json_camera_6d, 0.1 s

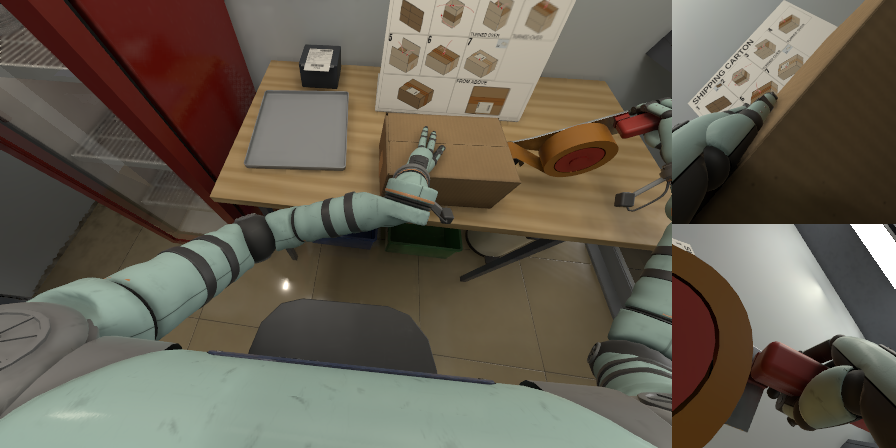R 575 -206 428, 15 -66 74, -35 -73 -58, 0, tips 15 53 91, 20 48 101, 4 31 81. L 186 -126 521, 18 -1 98, -29 95 6, 24, tips 46 -87 63, 23 -120 82, 4 -128 87. Base. Camera 472, -2 -44 -90
{"right": {"position": [0.575, -0.206, 0.428], "rotation": [-0.925, 0.172, 0.339, -0.350, -0.734, -0.582], "gripper": 0.000, "thumb": [0.015, 0.053, 0.091], "index": [0.020, 0.048, 0.101], "middle": [0.004, 0.031, 0.081]}, "left": {"position": [0.186, -0.126, 0.521], "rotation": [0.938, 0.301, -0.172, -0.294, 0.954, 0.063], "gripper": 0.024, "thumb": [0.046, -0.087, 0.063], "index": [0.023, -0.120, 0.082], "middle": [0.004, -0.128, 0.087]}, "base": [0.000, 0.000, 0.000]}

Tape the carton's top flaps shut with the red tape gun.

{"right": {"position": [0.574, -0.215, 0.412], "rotation": [-0.922, 0.172, 0.346, -0.354, -0.735, -0.578], "gripper": 0.000, "thumb": [0.031, 0.070, 0.073], "index": [0.017, 0.035, 0.095], "middle": [0.007, 0.024, 0.067]}, "left": {"position": [0.185, -0.124, 0.527], "rotation": [0.937, 0.307, -0.165, -0.303, 0.952, 0.049], "gripper": 0.022, "thumb": [0.047, -0.087, 0.063], "index": [0.024, -0.119, 0.083], "middle": [0.005, -0.126, 0.088]}, "base": [0.000, 0.000, 0.000]}
